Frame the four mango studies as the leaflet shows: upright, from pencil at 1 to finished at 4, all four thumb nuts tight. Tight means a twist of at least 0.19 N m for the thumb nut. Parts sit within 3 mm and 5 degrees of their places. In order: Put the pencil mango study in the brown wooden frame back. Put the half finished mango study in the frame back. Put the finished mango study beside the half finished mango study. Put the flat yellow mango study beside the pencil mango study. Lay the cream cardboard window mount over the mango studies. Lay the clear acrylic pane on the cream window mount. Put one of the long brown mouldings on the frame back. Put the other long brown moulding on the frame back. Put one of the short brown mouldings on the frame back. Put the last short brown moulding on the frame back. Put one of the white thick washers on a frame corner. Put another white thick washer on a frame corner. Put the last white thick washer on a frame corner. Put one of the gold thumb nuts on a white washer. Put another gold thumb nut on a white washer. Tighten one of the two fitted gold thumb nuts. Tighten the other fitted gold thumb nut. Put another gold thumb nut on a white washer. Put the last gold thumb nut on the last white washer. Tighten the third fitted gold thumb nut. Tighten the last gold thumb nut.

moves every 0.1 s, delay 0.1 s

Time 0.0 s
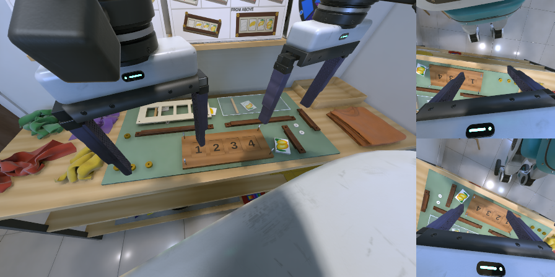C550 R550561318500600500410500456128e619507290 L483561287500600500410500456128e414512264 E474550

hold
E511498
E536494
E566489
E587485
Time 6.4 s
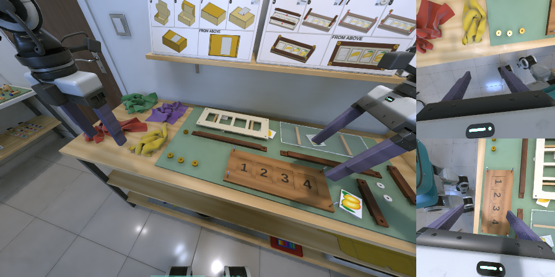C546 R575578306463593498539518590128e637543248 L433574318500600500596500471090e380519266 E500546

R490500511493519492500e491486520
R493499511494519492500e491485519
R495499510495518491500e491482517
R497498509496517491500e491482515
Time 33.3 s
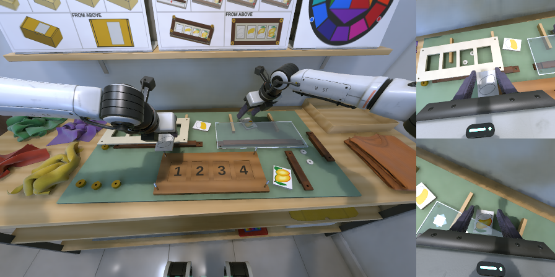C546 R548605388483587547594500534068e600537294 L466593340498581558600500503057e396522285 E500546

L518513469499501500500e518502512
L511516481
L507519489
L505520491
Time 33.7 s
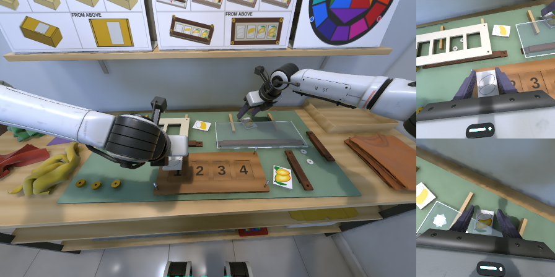C546 R548605388483587547594500534068e600537294 L474598326499582558600500502057e403522290 E500546

R500500500 L504515494
L502509496
L501505498
hold
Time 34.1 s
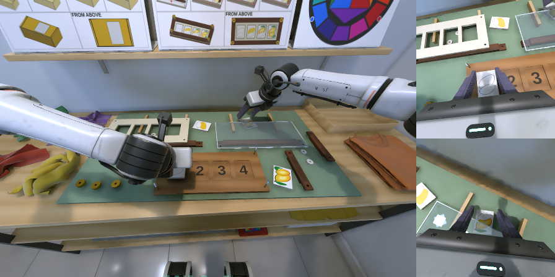C546 R548605388483587547594500534068e600537294 L476605323499582557600500502057e406526293 E500546

hold
hold
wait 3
L500502501501500498500
L501504501503500497500
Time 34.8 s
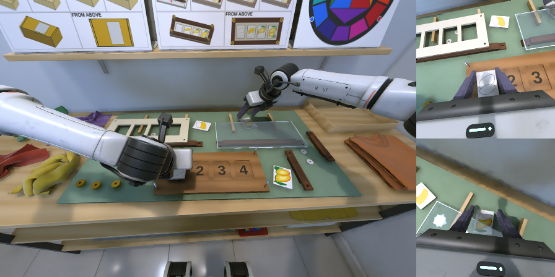C546 R548605388483587547594500534068e600537294 L476605323499582557600500502057e406527293 E500546

L501504501
L500504500
L499503499
L498501498
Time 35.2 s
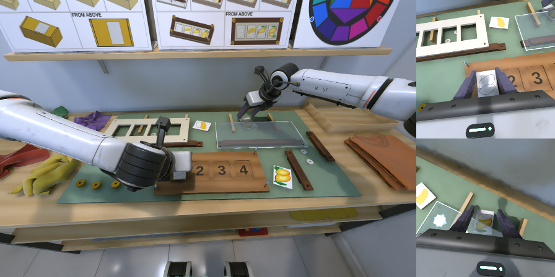C546 R548605388483587547594500534068e600537294 L476607323501580560600497502057e405529293 E500546

L499502499498500501500
L500503500497500503500
L500503500
hold
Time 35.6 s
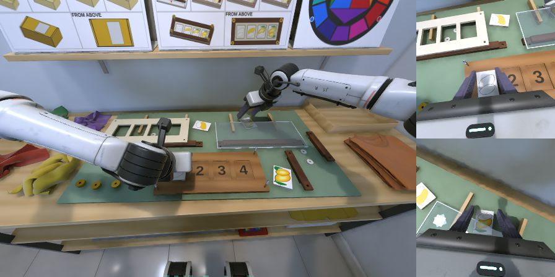C546 R548605388483587547594500534068e600537294 L476608323499582558600499502057e406529294 E500546

hold
R500504500
R500507501
R500510501
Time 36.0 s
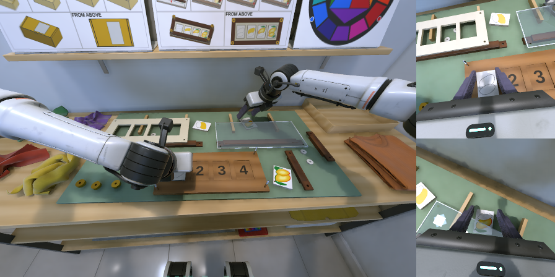C546 R548606388483587547594500534068e600537294 L476608323499582558600500502057e406529294 E500546

R500511500
R500510500
R500506500
hold
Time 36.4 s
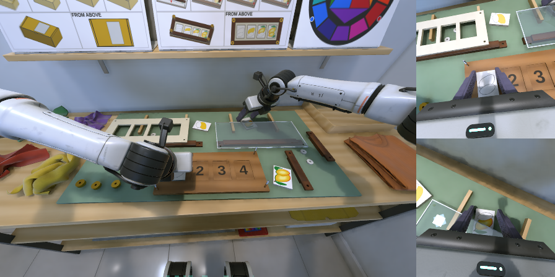C546 R548610388483587547594500534068e599539294 L476608323499582558600500502057e406529294 E500546

hold
R501500500500500500493
hold
R500500500
R499500500500500500493
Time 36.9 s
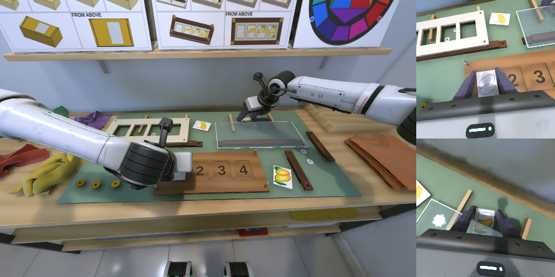C546 R548610388483587547594500534061e599539294 L476608323499582558600500502057e406529294 E500546

hold
R500500500500500500493
hold
R500500500500500500493
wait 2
L500500500500500500514
L500500500500500500513
hold
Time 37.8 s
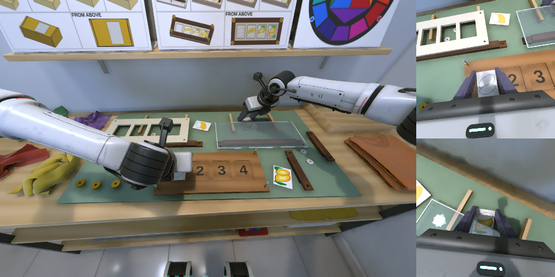C546 R548610388483587547594500534057e599539294 L476608323499582558600500502057e406529294 E500546

hold
hold
hold
R501500501 L500498500
R502499503 L500495500e501493499
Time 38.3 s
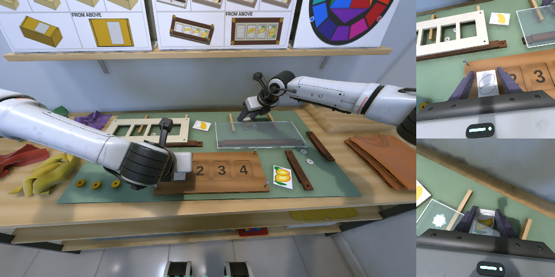C546 R548610388483587547594500534057e599539294 L476608323499582557600500502070e406529294 E500546

R504499507 L495489500498500500500
R507499513 L487483499495502500500
R509500517 L472481498490505501500
R509500518 L456482496483508501500
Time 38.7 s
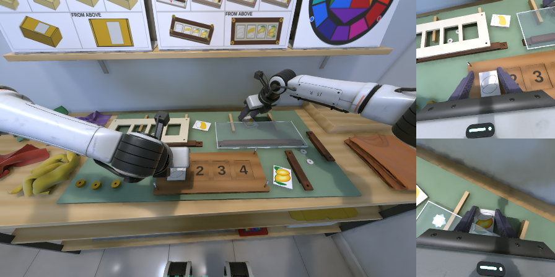C546 R550610392483587547594500534057e597540295 L473604323499584555600500501070e402525290 E500546

R509499516 L446482495479510501500
R506499512 L444483494478510502500
R504497507 L448484494479510503500
R503492504 L453486495481509503500e487500481
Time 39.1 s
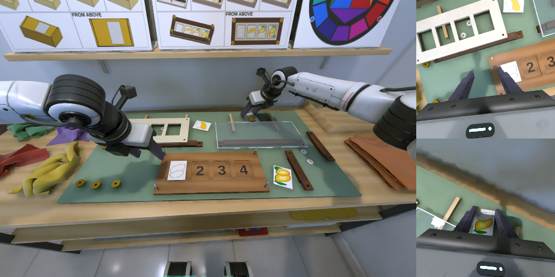C546 R553610398483587547594501534057e592542297 L452596321504596529599500487070e381523271 E500546

R501487502 L460488496485508503500e494497489
R500486500 L466490496488506504500
R497489494500497500500 L475493497491504504500
R494493484500490500500 L485495499494503503500
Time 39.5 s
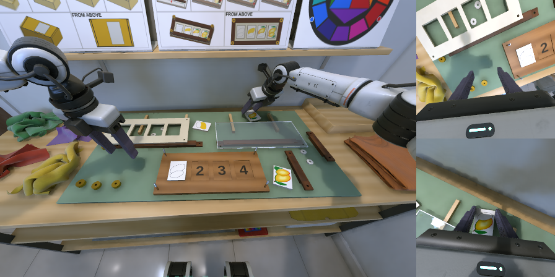C546 R554606399483587547594500534057e592541297 L435590319502600506597499475070e377523264 E500546

R488495469500480500500 L492498499
R480495453499468500500 L497499500499500501500
R475495445499459500500
R472497444499453501500 L500500500
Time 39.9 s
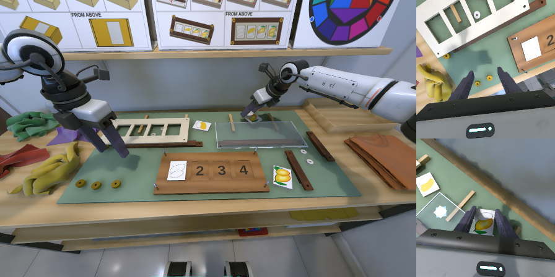C546 R548603386471587541580499559057e602540292 L430589318500600500596500473070e377523265 E500546

R471499446499451501500
R471500446499450500500e496507502
R473500446499450500500e489503507
R475501446499451500500
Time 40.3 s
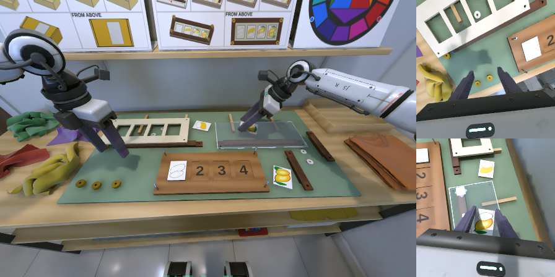C546 R537602363452587512522499597057e606543290 L430589318500600500596500473070e377523265 E500546

R477502447499451500500
R477501446499451500500
R478501445499450500500
R479503446499450500500
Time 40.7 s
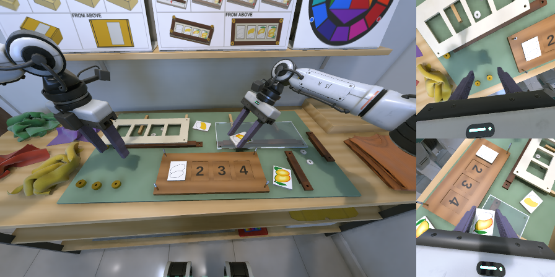C546 R526602340456587477452499588057e599545294 L430589318500600500596500473070e377523265 E500546

R481504450499453500500
R484505454499456500500
R487505461500462500500e471498510
R489505469500470499500
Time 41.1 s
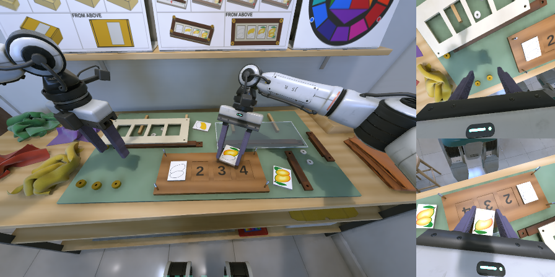C546 R518604318482587453406499534057e586546299 L430589318500600500596500473070e377523265 E500546

R492503478500478500500
R495502487499486500500 L500500500
R498501493499493500500
hold
